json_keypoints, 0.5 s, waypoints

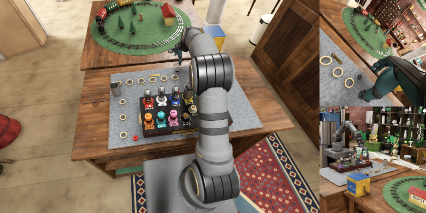R 648 -44 192, 0 -2 -100, 100 0 0, 61, tips 12 3 104, 18 76 105, 3 76 105. Base. Head -9 56. Camera 13 150 725, 55 -8 -83, -15 -99 0
{"arm": {"points": [648.3, -41.2, 311.7, 607.5, -44.0, 191.8, 688.6, -44.1, 191.6], "thumb": [12.4, 2.5, 104.1], "index": [18.1, 76.3, 105.2], "middle": [3.3, 76.2, 104.7]}, "base": [0.0, 0.0, 0.000], "head": [-0.150, 0.980]}

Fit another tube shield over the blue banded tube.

{"arm": {"points": [646.0, -42.9, 313.0, 605.6, -45.6, 193.0, 686.4, -45.7, 193.0], "thumb": [12.4, 2.4, 104.1], "index": [18.1, 76.7, 105.1], "middle": [3.3, 76.7, 104.7]}, "base": [20.0, 12.9, -0.002]}
